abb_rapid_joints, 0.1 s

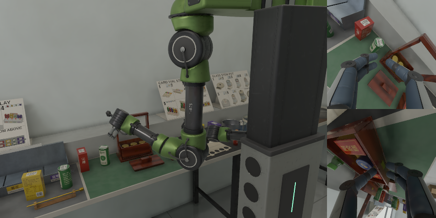R joints -31 -12 96 -49 -23 -97, 493 12 48, 44 43 -79, -90 19 -39, 20, tips 0 -19 146, 12 18 147, -12 18 147. L joints 37 -6 118 59 -68 83, 539 410 232, 69 19 -70, 58 -73 36, 18, tips 0 18 145, 12 -17 147, -12 -16 146. Torso joints 705. Base. Camera -577 626 664, 88 -39 -27, -42 -91 -4
T_ROB_R: MoveAbsJ [-30.9,-12.4,96.1,-49.1,-22.6,-96.6], vmax, fine, tool0;
T_ROB_R: g_MoveTo 20.1;
T_ROB_R: Set_thumb [0.0,-19.2,145.5];
T_ROB_R: Set_index [11.5,18.1,146.7];
T_ROB_R: Set_middle [-11.5,18.1,146.7];
T_ROB_L: MoveAbsJ [36.8,-6.1,118.3,58.9,-68.3,83.4], vmax, fine, tool0;
T_ROB_L: g_MoveTo 17.6;
T_ROB_L: Set_thumb [0.0,18.1,145.1];
T_ROB_L: Set_index [11.5,-16.8,146.5];
T_ROB_L: Set_middle [-11.5,-16.4,146.0];
Set_torso [704.6];
Set_base [0.0,0.0,0.0];

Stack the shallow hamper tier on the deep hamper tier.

T_ROB_R: MoveAbsJ [-31.0,-11.7,93.4,-53.0,-21.4,-92.3], vmax, fine, tool0;
T_ROB_R: g_MoveTo 20.3;
T_ROB_R: Set_thumb [0.0,-19.3,145.0];
T_ROB_R: Set_index [11.5,18.0,146.8];
T_ROB_R: Set_middle [-11.5,18.9,146.7];
T_ROB_L: MoveAbsJ [36.9,-6.1,118.3,59.0,-68.2,83.3], vmax, fine, tool0;
T_ROB_L: g_MoveTo 18.0;
T_ROB_L: Set_index [11.5,-16.9,146.5];
T_ROB_L: Set_middle [-11.5,-16.5,146.0];
Set_base [0.0,0.1,0.0];
